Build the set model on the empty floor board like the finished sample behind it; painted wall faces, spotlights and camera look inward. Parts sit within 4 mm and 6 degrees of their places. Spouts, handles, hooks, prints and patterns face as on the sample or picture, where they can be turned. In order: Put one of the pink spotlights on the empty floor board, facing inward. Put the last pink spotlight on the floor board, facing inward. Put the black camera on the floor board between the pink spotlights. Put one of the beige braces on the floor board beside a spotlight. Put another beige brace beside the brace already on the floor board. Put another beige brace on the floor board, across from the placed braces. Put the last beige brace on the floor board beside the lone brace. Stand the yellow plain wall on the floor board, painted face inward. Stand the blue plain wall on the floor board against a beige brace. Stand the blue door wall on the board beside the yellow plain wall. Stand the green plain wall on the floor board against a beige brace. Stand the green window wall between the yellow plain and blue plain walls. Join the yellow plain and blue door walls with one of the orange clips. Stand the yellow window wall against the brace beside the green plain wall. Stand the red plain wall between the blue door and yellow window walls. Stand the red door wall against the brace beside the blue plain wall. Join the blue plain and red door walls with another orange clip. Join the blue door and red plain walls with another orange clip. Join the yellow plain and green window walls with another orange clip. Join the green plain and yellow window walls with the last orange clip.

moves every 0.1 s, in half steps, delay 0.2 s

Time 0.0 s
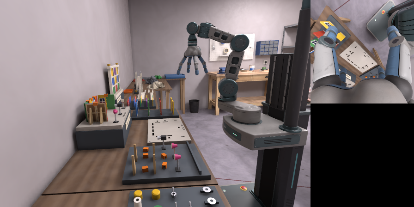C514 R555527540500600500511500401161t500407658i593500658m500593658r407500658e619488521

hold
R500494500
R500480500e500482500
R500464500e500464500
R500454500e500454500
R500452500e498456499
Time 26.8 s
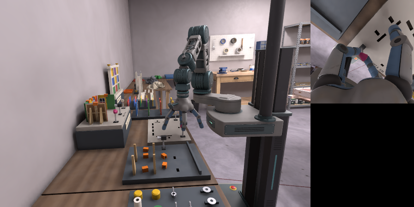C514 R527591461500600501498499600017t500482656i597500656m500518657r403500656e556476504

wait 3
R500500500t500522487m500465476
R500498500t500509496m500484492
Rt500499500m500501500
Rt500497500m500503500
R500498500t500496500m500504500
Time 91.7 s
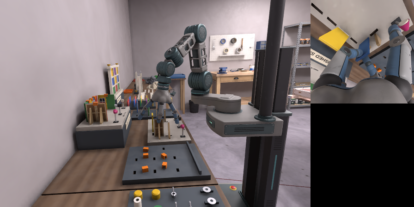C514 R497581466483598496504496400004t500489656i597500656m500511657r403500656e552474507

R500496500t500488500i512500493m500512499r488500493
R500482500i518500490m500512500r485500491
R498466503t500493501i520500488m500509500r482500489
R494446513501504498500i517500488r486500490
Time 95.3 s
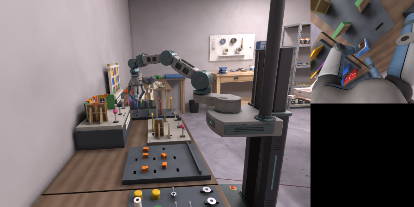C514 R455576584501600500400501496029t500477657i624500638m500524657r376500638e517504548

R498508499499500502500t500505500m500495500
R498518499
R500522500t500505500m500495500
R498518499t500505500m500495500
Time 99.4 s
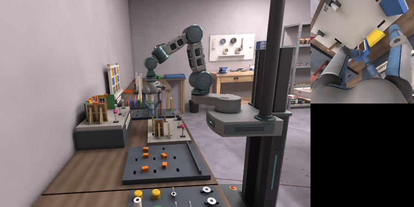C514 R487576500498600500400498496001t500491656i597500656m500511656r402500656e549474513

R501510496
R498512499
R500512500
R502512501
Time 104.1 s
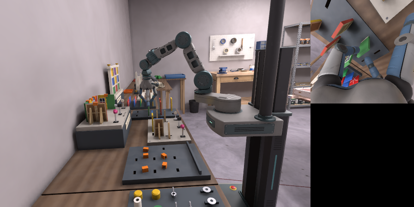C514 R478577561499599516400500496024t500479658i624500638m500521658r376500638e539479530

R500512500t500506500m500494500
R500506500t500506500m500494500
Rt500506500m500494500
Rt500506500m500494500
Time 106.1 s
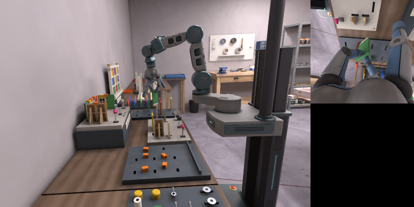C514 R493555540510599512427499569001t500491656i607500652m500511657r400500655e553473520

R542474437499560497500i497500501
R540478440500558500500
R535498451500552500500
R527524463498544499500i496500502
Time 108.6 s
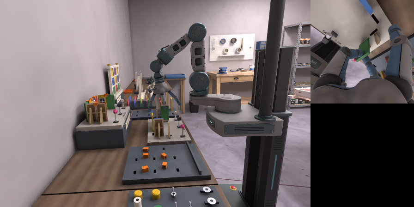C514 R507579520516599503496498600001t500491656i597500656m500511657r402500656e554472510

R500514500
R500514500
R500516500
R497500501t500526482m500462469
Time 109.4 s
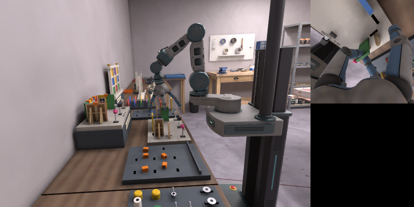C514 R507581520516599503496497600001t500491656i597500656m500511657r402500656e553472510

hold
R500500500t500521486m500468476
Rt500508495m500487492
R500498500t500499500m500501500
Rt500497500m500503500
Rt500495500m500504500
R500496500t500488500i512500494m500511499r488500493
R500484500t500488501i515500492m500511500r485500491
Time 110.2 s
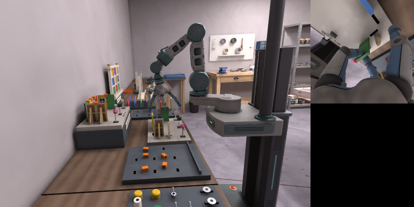C514 R507581520516599503496498600007t500488657i597500656m500514658r402500656e553472510

R499468502500498500500t500492501i519500489m500508500r485500491
R497446508500490500500i516500489r486500490
R493430517498478499500i513500490r487500490
R482432538499462497500i508500493
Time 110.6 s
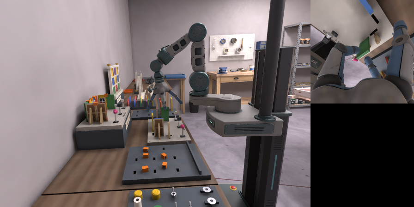C514 R507576520515599503494498600028t500477657i613500647m500523657r388500648e557472509

R472446560499448497500r493500494
R466468576499442497500
R463486584499440497500i502500498
R461500587502440497500i501500499
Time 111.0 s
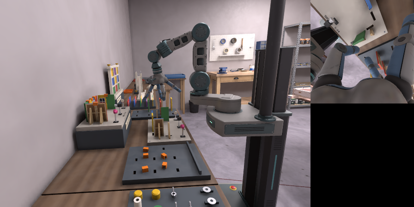C514 R503564528515599506470498595029t500476658i622500640m500524657r378500640e559472512

R460510586504440498500
R462516585503440499500
R463520584503440499500
R462522585503440499500
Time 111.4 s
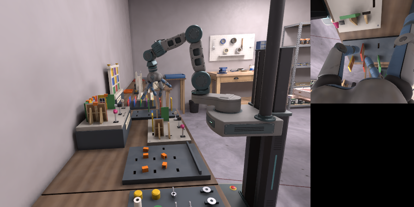C514 R494563548512598513428500569029t500476658i624500638m500524657r376500638e549474521

R461522584503440499500
R463524584503440499500
R463526584503440499500
R466528580502448501500
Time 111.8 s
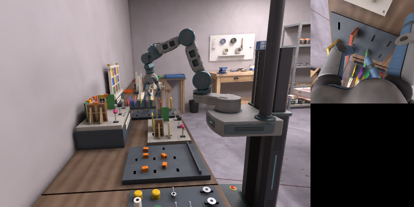C514 R487567564507598518407500537029t500476658i624500638m500524657r376500638e543477527

R468530573502458501500
R477530552503476502500
R486526529502490501500
R495516511
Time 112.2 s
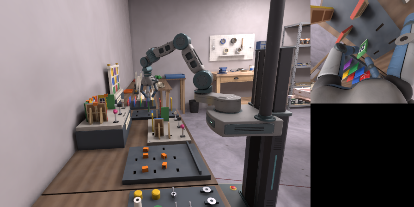C514 R479573582500598520400501498029t500476658i624500638m500524657r376500638e536483538

hold
hold
R498500499
hold
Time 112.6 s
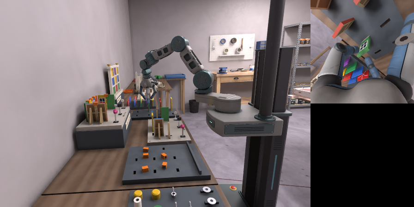C514 R478576584500598520400501496029t500476658i624500638m500524657r376500638e535484539

R499504502502500501500t500505500m500495500
R499512502
R500518500t500505500
R498518499t500505500m500495500
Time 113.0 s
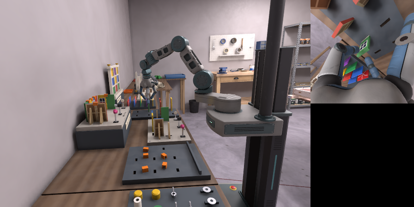C514 R477577584499598521400500496025t500479658i624500638m500522657r376500638e535484539

R500514500t500505500m500495500
R500508500t500505500m500495500
Rt500505500m500495500
R500500500t500505500m500495500
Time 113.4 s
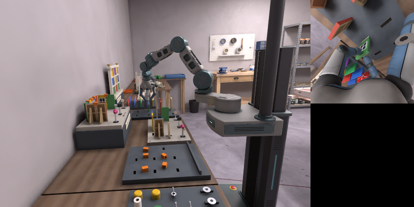C514 R477580584499598521400500496013t500485658i624500638m500516657r376500638e534485539

Rt500506500m500495500
Rt500501499m500499499
R500494500t500510493i497500502m500484490r503500503
R500484500t500520486i494500505m500469477r507500506
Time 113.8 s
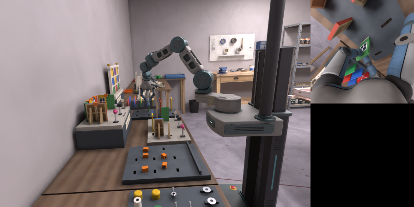C514 R477580584499598521400500496006t500489658i624500638m500513658r376500638e534485539

R500460500497500501500t500526481i493500506m500461468
R501434498493500500500i493500505m500462469r507500506
R501414491488500499500i493500505m500463470r507500505
R503404478484500499500t500524483i493500505r507500505
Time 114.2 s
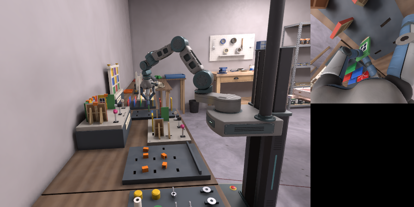C514 R477574584499598520400500496001t500491656i618500643m500511656r382500643e536483539

R503412456484500499500i493500505r507500505
R505434431486500500500i493500505r507500505e529482481
R506458408i493500504r507500505e533480472
R508476397496500499500i493500504r506500504e534478460
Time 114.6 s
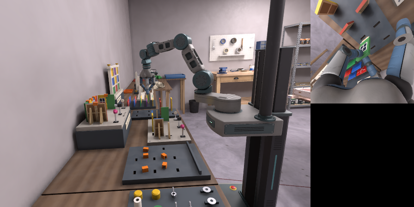C514 R478556577499600509400499496001t500491656i610500649m500511656r389500649e541479536

R510486391i492500504r503500502
R509488388i493500504
R508486390
R508486390
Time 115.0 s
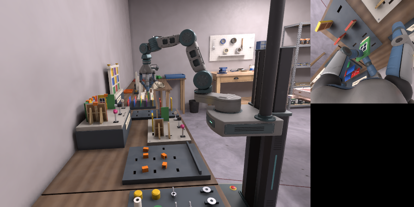C514 R480551556499600507400499496001t500491656i602500653m500511656r395500653e549475526

R508488390i498500501r499500499
R508488390
R508486390
R508486390m500463469r502500501
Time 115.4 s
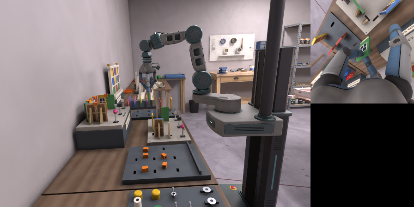C514 R482548535499600507400499496001t500491656i599500655m500511656r395500653e553473520

R508486390r504500502
R509488393
R510488391
R508486390500500500500t500524484r503500502
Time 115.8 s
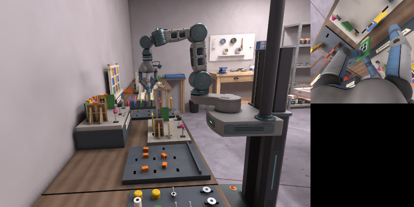C514 R484546512499600507400499496001t500491656i598500656m500511656r396500653e555472513

R508488390504500501500
R507492392510500499500
R507510403513500499500r500500499
R506538422516500498500
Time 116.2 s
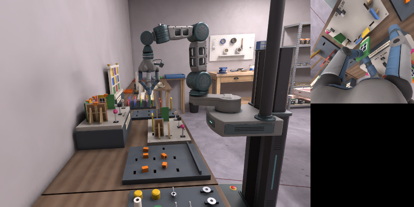C514 R486543486499600509400499496001t500491656i598500656m500511656r400500655e552472502

R503568452514500500500
R501592477512498501500r503500501
R500602493
R500602500502500501500e472508496
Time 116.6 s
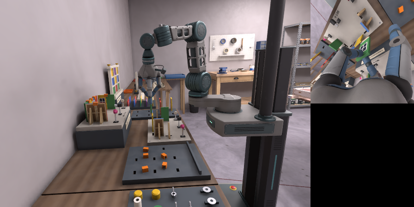C514 R487550472499598519400500496001t500491656i598500656m500511656r400500654e547473493

R501588503
R501564503
R502536501
R501514503
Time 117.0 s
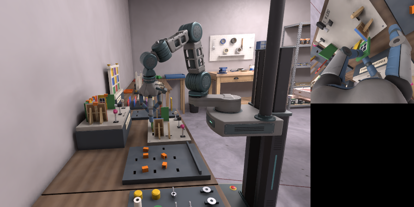C514 R487571471499597523400500496001t500491656i598500656m500511656r402500655e541474490

hold
hold
R500500500
hold
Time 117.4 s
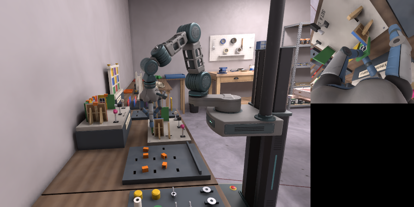C514 R487576472499598522400499496001t500491656i598500656m500511656r402500655e540475490

R503502502499500502500
R508502506498500503500
R510502507498498503500
R506504506
R502508504
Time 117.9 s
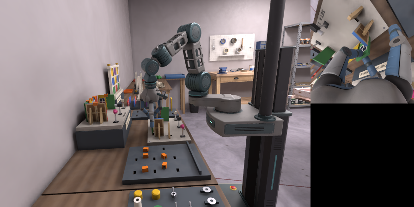C514 R488576472497598521400498496001t500491656i598500656m500511656r402500655e541474491

R499512502
R500512500
R500510500
R500510500
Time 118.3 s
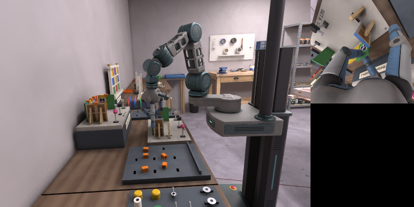C514 R488578473497598521400498495001t500491656i598500656m500511656r402500655e541475491

R500514500
R502514501
R502514501
R500514500
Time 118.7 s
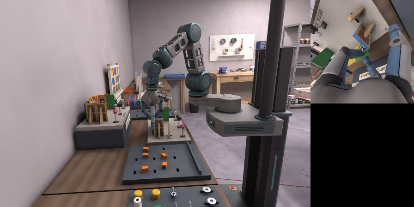C514 R488580473496598521400497495001t500491656i598500656m500511656r402500655e540475491

R500516500
R498520499
R500500500t500524483m500463471
hold
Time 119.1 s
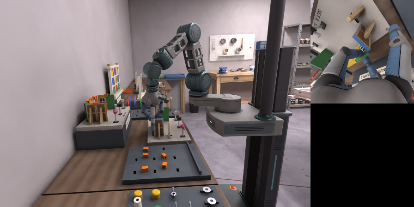C514 R488581473496598521400497496001t500491656i598500656m500511656r402500656e539475490

R498502499500500500500
hold
hold
hold
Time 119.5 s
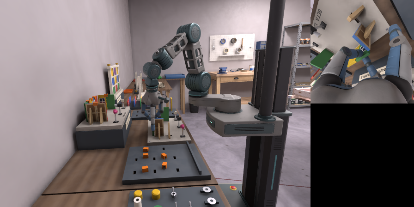C514 R488581473496598521400497496001t500491656i598500656m500511656r403500656e540475490

R501500498t500513492m500479487
R501498498t500499500m500499500
Rt500498500m500502500
R500498500t500496500m500504500
Rt500489500i508500496m500511500r492500496
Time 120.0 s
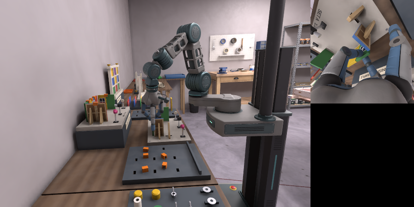C514 R488581473496598521400497495004t500489656i598500656m500512657r402500656e540475490

R500496500t500482500i515500491m500517500r483500490
R500484500t500486501i518500489m500512501r482500489
R499468497t500493501i514500490r486500491
R502458482497500501500i512500491r490500493
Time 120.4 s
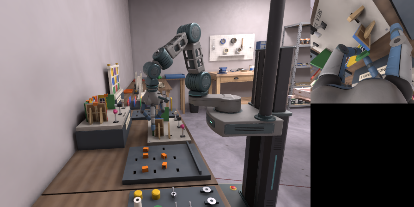C514 R489580473496598521400497495023t500479656i603500653m500521657r397500653e540475491

R507460464496502499500i509500493r492500494
R510474435494506498500r493500494
R513490412489510498500i504500496
R514504399487510498500i502500498r497500497
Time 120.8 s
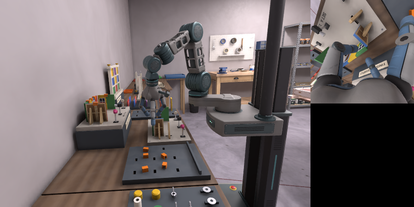C514 R489572468496598518400497496037t500472657i621500641m500528658r380500642e543474490

R516514400484510499500
R514520399484510499500
R515522397483510501500
R515524397483510501500
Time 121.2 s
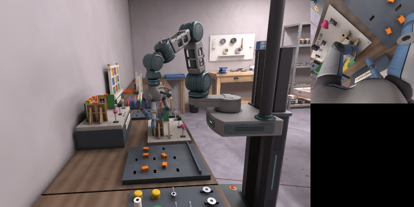C514 R493573447499600509400498504037t500472657i624500638m500528658r376500638e540475482

R516526400483512501500
R515530402483512501500
R515534402484510502500
R515538405484510502500
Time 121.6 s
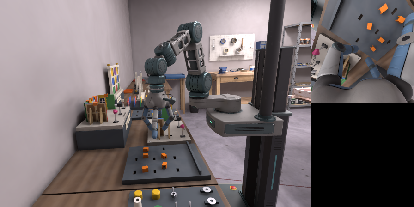C514 R496578427499600500401499512037t500472657i624500638m500528658r376500638e538476474

R514542406483510503500
R513548415484510502500
R512552428487508501500
R506550456492504502500
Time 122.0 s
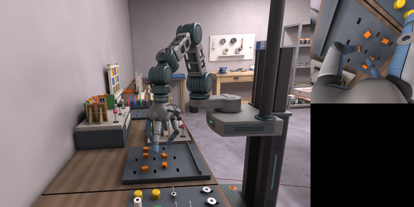C514 R500587404497599488402500520037t500472657i624500638m500528658r376500638e535481459

R502540479
R499522494
hold
hold
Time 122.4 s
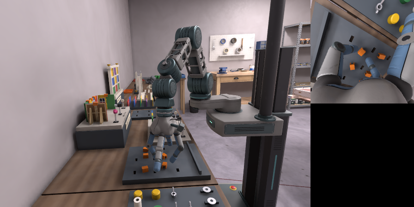C514 R501596396496599484403500523037t500472657i624500638m500528658r376500638e533485453

hold
hold
R501506503t500505500m500495500
R499514504
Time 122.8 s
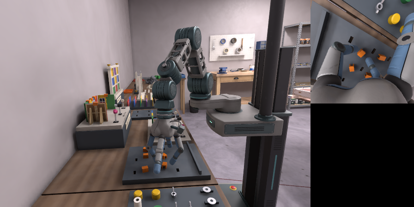C514 R501597396496599484403500523037t500472657i624500638m500528658r376500638e533485452

R501518503500502500500t500505500m500495500
R499516502t500505500m500494500
R500510500t500505500m500495500
Rt500505500m500495500
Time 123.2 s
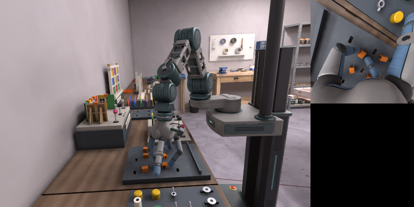C514 R501599396496599484403500524027t500477657i624500638m500523658r376500638e532486452

Rt500505500m500494500
Rt500505500m500494500
Rt500505500m500494500
R500498500t500505497i499500501m500492496r500500501
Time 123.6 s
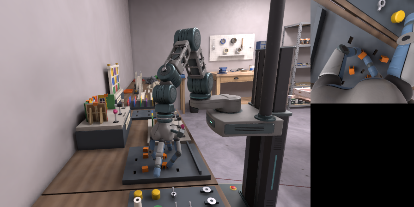C514 R501600396496599484403500524015t500483658i624500638m500517658r376500638e531486451

R500490500t500515491i496500504m500476485r503500503
R501474503t500524483i494500505m500463471r506500505
R499450509500498500500t500526482i493500506m500461468r507500506
R497434522t500526483i493500505m500461469r507500505
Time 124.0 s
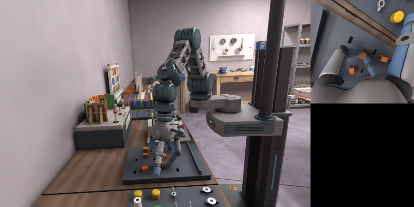C514 R501598396496599484403500524010t500486657i621500641m500514657r378500640e532485452

R494424544500496500500i493500505r507500505
R492424567500492500500t500525484i493500505r507500505
R490432584501490498500i493500505r507500505
R487444595501492498500i493500505r507500505e520480590
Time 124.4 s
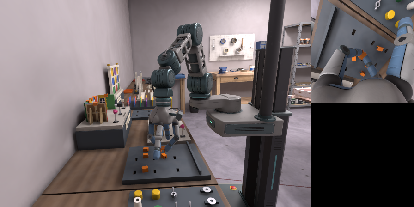C514 R499582405496598483402500520009t500487656i613500647m500514657r386500646e537478465

R486454601503492499500i493500504r507500504e521484588
R485460605503492499500i493500504r507500504
R486466604501490498500i493500504r508500504
R486470604500490500500i493500504r507500504
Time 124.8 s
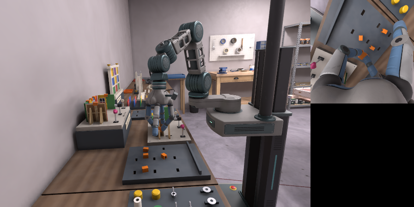C514 R497573423497599484401499515009t500486656i606500651m500514657r393500651e541475479

R486474608500492500500
R486476608501492498500r504500502
R486480608501492498500
R486482608501492498500
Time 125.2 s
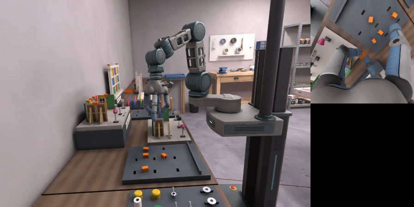C514 R494567446498599483400499508009t500486656i599500655m500514657r401500655e547473495

R485486610500492500500
R485490610502492501500
R485498610503492499500
R485508605501492498500
